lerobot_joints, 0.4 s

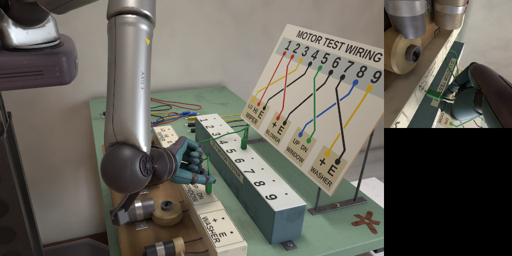R joints 53 78 -32 77 -95 -100 -51, 374 -385 99, 86 -3 -50, 2 100 -2, 0, tips 15 36 124, 16 56 126, 7 43 74, -10 40 66, -21 39 60. Torso joints 800. Base. Camera 148 -930 489, 30 85 -43, 94 -33 0
{"j1.pos": 53.2, "j2.pos": 78.2, "j3.pos": -32.2, "j4.pos": 77.4, "j5.pos": -95.2, "j6.pos": -99.8, "j7.pos": -50.7, "grip.pos": 0, "thumb_x.pos": 14.8, "thumb_y.pos": 35.8, "thumb_z.pos": 124.2, "index_x.pos": 15.9, "index_y.pos": 56.4, "index_z.pos": 125.9, "middle_x.pos": 6.6, "middle_y.pos": 43.2, "middle_z.pos": 73.8, "ring_x.pos": -9.8, "ring_y.pos": 40.2, "ring_z.pos": 66.0, "little_x.pos": -21.1, "little_y.pos": 38.9, "little_z.pos": 59.6, "t1.pos": 799.9, "forward.pos": 0.0, "left.pos": 0.0, "turn_left.pos": 0.0}

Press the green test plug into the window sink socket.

{"j1.pos": 53.2, "j2.pos": 78.2, "j3.pos": -32.2, "j4.pos": 77.4, "j5.pos": -95.2, "j6.pos": -99.8, "j7.pos": -50.7, "grip.pos": 0, "thumb_x.pos": 15.7, "thumb_y.pos": 42.7, "thumb_z.pos": 122.6, "index_x.pos": 17.2, "index_y.pos": 47.3, "index_z.pos": 124.0, "middle_x.pos": 6.6, "middle_y.pos": 43.3, "middle_z.pos": 74.1, "ring_x.pos": -9.8, "ring_y.pos": 40.2, "ring_z.pos": 66.0, "little_x.pos": -20.8, "little_y.pos": 38.8, "little_z.pos": 59.7, "t1.pos": 799.9, "forward.pos": -0.1, "left.pos": -0.1, "turn_left.pos": 0.0}
